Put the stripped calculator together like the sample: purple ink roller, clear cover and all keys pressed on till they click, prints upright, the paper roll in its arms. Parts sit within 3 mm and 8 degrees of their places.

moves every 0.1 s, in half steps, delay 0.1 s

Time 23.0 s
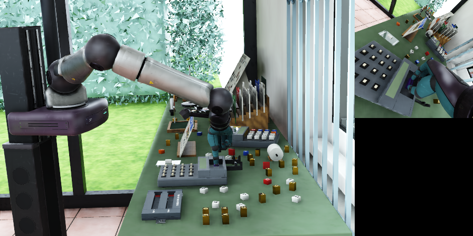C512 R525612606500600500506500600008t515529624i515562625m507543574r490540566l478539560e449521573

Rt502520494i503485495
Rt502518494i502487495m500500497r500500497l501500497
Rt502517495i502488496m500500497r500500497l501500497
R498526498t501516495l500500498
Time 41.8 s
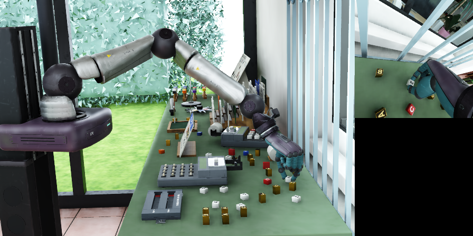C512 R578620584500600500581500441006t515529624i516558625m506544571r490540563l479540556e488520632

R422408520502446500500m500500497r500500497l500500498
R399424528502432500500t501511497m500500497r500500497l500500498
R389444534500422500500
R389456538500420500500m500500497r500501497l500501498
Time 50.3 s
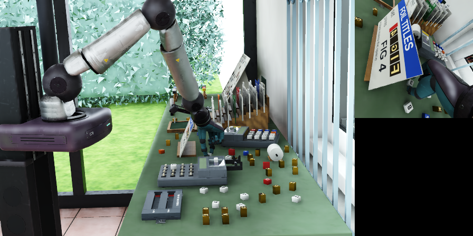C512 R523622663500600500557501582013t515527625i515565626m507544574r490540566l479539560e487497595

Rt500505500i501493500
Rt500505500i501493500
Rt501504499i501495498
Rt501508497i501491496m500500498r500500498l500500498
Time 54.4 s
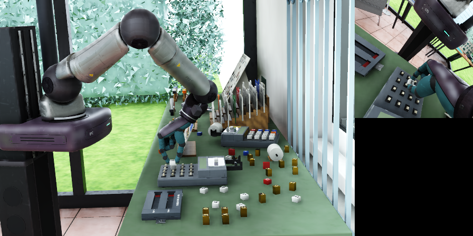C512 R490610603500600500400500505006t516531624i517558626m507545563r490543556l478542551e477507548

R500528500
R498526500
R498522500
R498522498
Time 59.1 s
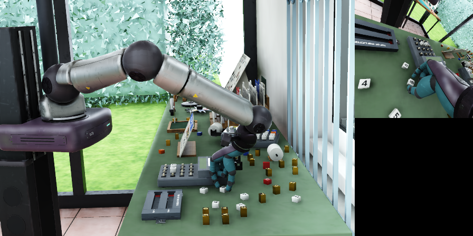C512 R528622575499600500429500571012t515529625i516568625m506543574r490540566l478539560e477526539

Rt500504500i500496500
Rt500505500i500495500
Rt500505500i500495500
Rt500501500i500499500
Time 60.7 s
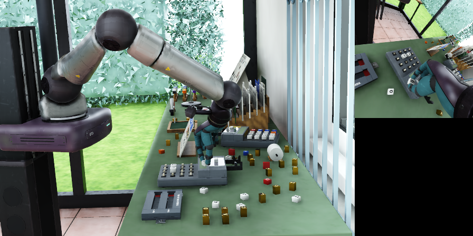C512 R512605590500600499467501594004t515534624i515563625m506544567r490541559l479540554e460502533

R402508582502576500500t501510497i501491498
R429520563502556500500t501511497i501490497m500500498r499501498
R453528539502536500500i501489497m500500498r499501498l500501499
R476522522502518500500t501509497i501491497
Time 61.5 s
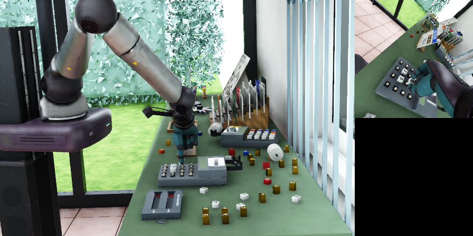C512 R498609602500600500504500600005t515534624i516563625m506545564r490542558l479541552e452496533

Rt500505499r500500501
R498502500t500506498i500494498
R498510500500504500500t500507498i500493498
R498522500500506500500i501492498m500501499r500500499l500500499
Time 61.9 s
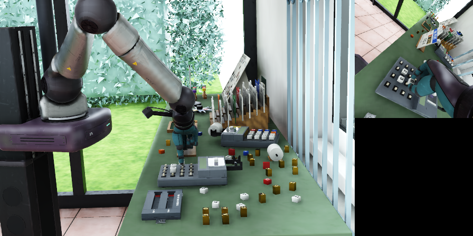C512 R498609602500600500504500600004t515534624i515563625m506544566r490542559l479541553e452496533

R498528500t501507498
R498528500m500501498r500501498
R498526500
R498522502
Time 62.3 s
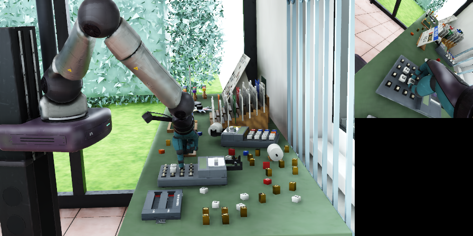C512 R498613602500600500507500600004t515534624i515563625m506545564r490543557l478541552e454499532

R498522502
R498518500
R498514500t501508498i501492498l500501499
R498508500i501493498r500500499
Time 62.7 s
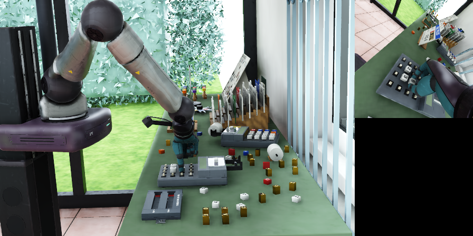C512 R498616602500600500507500600004t515534624i516562625m506545564r490543557l478541552e456501532

R498496500t501509497i501491497m500500499
R498488500t501511497i501490497
R498486500t501513496i502488496
Rt501507498i501493498
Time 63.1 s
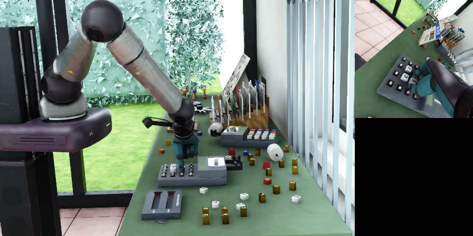C512 R498615602500600500507500600004t515534624i515562625m506545563r490543556l478542551e456500532

R498494500
hold
hold
R498490500
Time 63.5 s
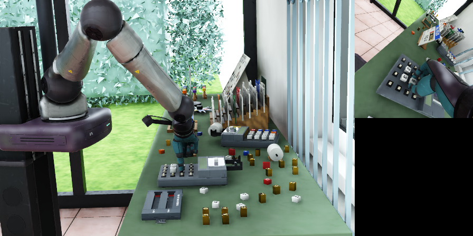C512 R498615602500600500507500600005t515534624i515562625m506545563r490543556l478542551e455500532

R498482500
R498472500
R498466504
R498460520
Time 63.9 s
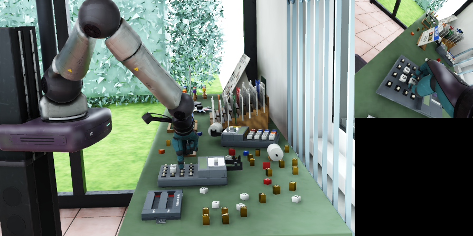C512 R498612602500600500507500600005t515534624i515562625m506545563r490543556l478542551e453497533

R499460542
R498472580
R498490616t500509498i501491498
R497512642t501511497i502490497
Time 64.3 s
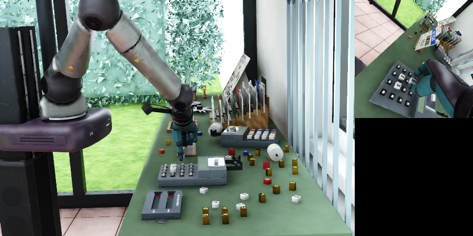C512 R498607609500600500507500600005t515534624i515562625m506545563r490543556l478542551e454494536

R497530648t501513496i502488496
R495550634t501511497i502490497
R496562608t501513496i501488497
R495562570t502514495i502487496
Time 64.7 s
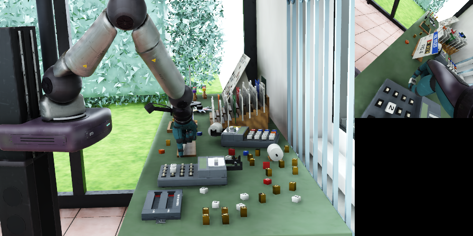C512 R498612631499600500507500600004t515534624i516562625m506545563r490543556l478542551e469495549

R495552538t502516495i502485495
R498540514t502516494i503483494
R498530504t501511496i502488496
R498524500t501506498i501493498
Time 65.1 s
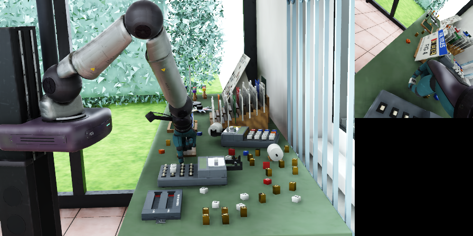C512 R497620638499600500507500600003t515535624i515562625m506545563r490543556l478542551e479501556

R498516500
R498510500t501507498
Rt501508498i501492498
Rt501510497i501490497
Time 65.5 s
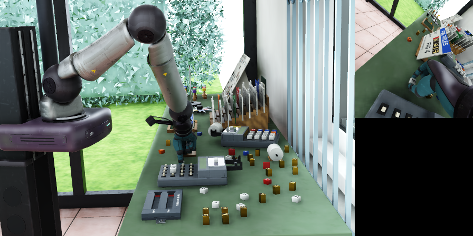C512 R497623638500600500507500600005t515534624i515562625m506545563r490543556l478542551e480504556

Rt502512497i502489497
Rt502514496i502487496
Rt502515495i502485495
Rt502512496i502488496
Rt501504499i501496499
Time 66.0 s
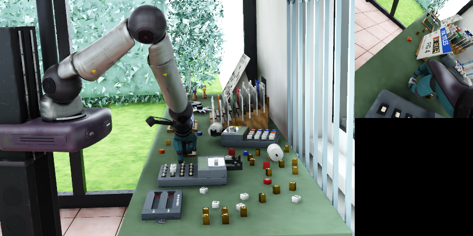C512 R498623638500600500507500600004t515535624i515562625m506545563r490543556l478542551e481504556

R498498498t500498500i500501500
Rt500496500i500503500
Rt500495500i500505500
Rt500487500i500512500m500499505r500499502l501498502
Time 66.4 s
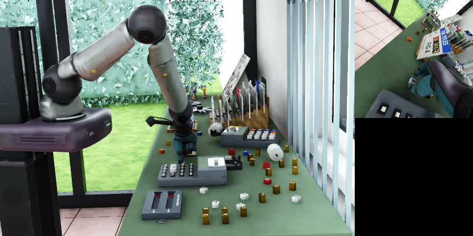C512 R498623638500600500507500600008t515532624i515565625m506545563r490543556l478542551e480504556

Rt500489500i500508500m500498507r500498506l500499503
Rm500499509r500499504l501498505
Rm500500506
Rm500501504r500500502l500500502
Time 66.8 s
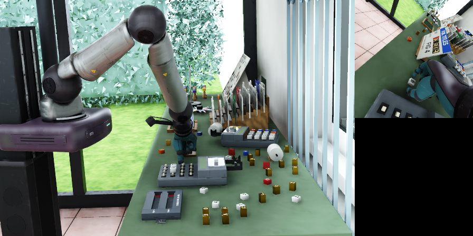C512 R498623638500600500507500600022t515521624i515574625m506543570r490541561l478540554e480504556

Rl500500502
R498498500r500500502
R498494500m500500501r500500502l500500502
R498486500r500500502
R498476500r500500502
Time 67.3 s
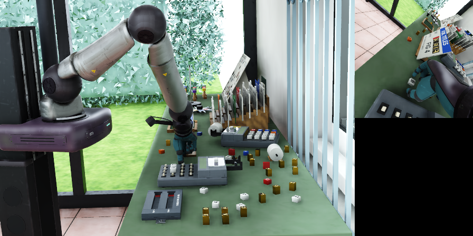C512 R498623638500600500507500600024t515520624i516574625m506544574r490541563l478540558e480504556

R498466498l501500501
R498462498r500499501
R498470498r500499501l501499501
hold
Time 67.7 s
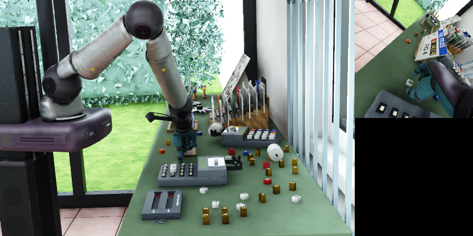C512 R498619638500600500507500600023t515520624i516574625m506544574r490541565l479540559e478501556

R498492500
hold
hold
hold
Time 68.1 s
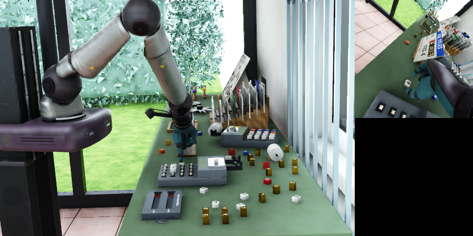C512 R498617638500600500507500600023t515520624i516574625m506544574r490540566l479539560e477499556

R498484500
R498466500
R498432498
R498402498
R496384498
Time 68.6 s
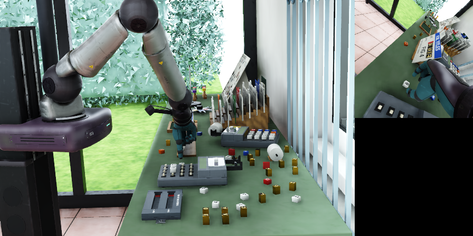C512 R498613638500600500507500600024t515520624i516574625m506544574r490540566l479539560e475496556

R496384500
R496406500
R498432500
R498460498
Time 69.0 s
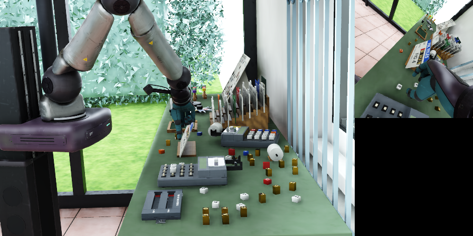C512 R497594638500600500507500600024t515520624i516574625m506544574r490540566l479539560e462483555

hold
hold
hold
hold
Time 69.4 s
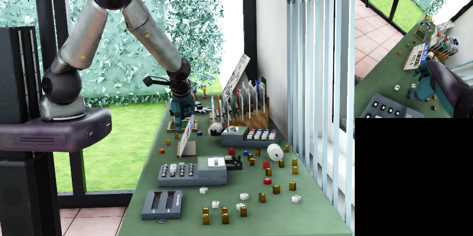C512 R498591638500600500507500600024t515520624i516574625m506544574r490540566l479539560e460482555

B500501500
B497507500
B491519500
B485533501
R496500508 B479544501
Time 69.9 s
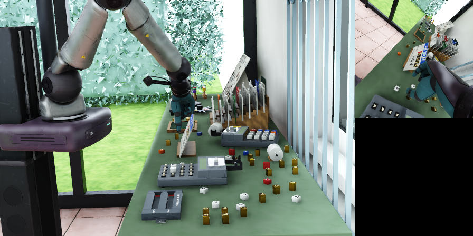C512 R497591640500600501507499600024t515520624i516574625m506544574r490540566l479539560e460482558

B476552502
B473557501
B473558501
B475554501
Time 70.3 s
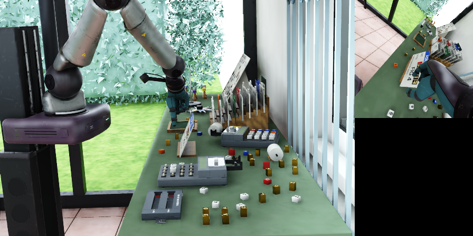C512 R492591666500600500506500600024t515520624i516574625m506544574r490540566l479539560e455482587

B479547501
B483537501
B488525501
B494511501
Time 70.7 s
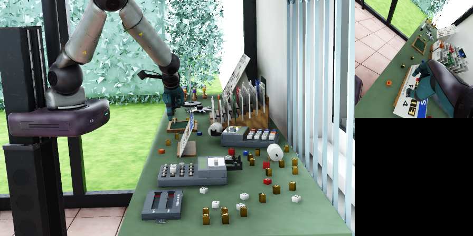C512 R489591685500600500506500600024t515520624i516574625m506544574r490540566l479539560e452482602

hold
hold
hold
hold
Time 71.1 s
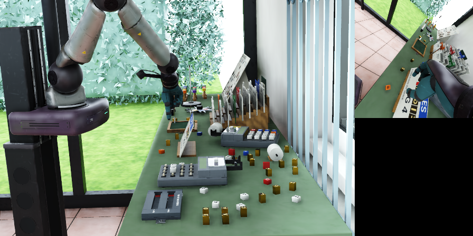C512 R488591688500600500506500600024t515520624i516574625m506544574r490540566l479539560e451482605

hold
hold
hold
R500486490t500499500i499501500
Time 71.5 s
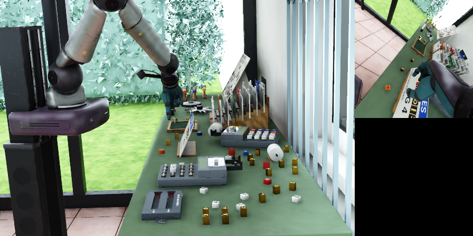C512 R488591688500600500506500600024t515520624i516574625m506544574r490540566l479539560e452482606

R502476478
R509478442
R516490404500502500500
R523510370
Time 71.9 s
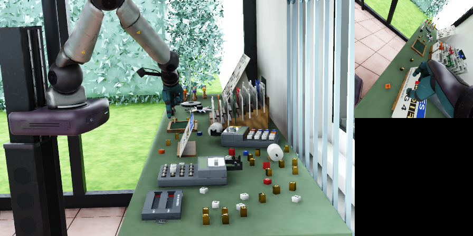C512 R489588686500600500506500600025t515519624i515575625m506544574r490540566l479539560e449481604

R525528352500504500500
R525542346
R525554348500504500500
R525570354
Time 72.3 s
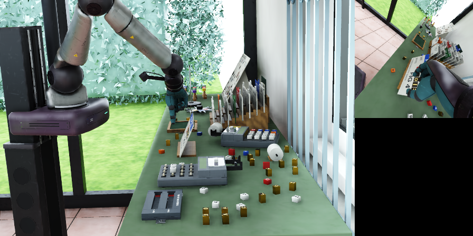C512 R493591665500600500508500600025t515519624i515575625m506544574r490540566l479539560e442485592

R523584366
R516598394498502500500
R512604424
R505590456
